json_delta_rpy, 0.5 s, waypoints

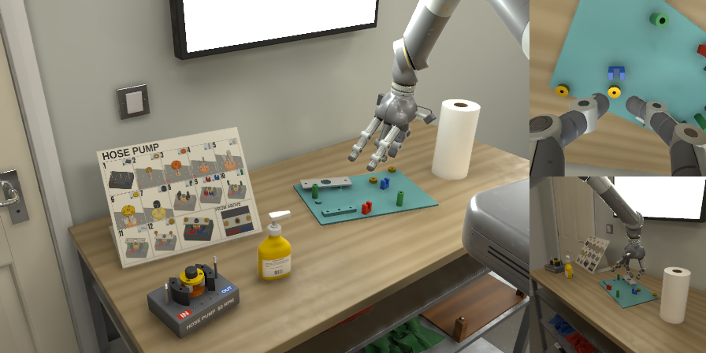R 688 -138 950, 11 4 -99, -30 95 1, 18, tips 0 -22 176, 30 125 157, 0 20 178, -30 125 157. Base. Camera -308 716 1535, 80 -38 -46, -44 -90 -1

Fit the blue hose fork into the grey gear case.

{"arm": {"position": {"x": 0.4, "y": 2.4, "z": -64.9}, "rotation": {"roll": 0.4, "pitch": -1.4, "yaw": 3.3}, "thumb": {"thumb_x": 0.0, "thumb_y": 0.0, "thumb_z": 0.1}, "index": {"index_x": 0.0, "index_y": 0.9, "index_z": -0.1}, "middle": {"middle_x": 0.0, "middle_y": 0.1, "middle_z": 0.6}, "ring": {"ring_x": 0.0, "ring_y": 0.4, "ring_z": -0.4}}}
